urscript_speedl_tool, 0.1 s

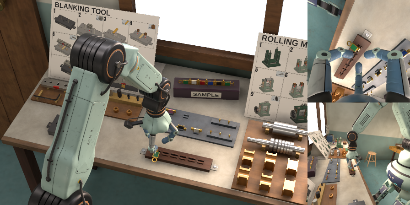R -54 1318 1054, -2 100 -6, 29 6 96, 29, tips 0 -23 133, 19 12 132, -20 11 132. Camera 2171, -4 73 69, 100 5 0

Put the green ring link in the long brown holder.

speedl(in_tool([0.001, -0.010, -0.004, -0.15, -0.09, -0.43]), a=5)
rq_move(202)
set_thumb([0.000, 0.000, 0.000])
set_index([0.000, 0.000, 0.000])
set_middle([0.000, 0.000, 0.000])
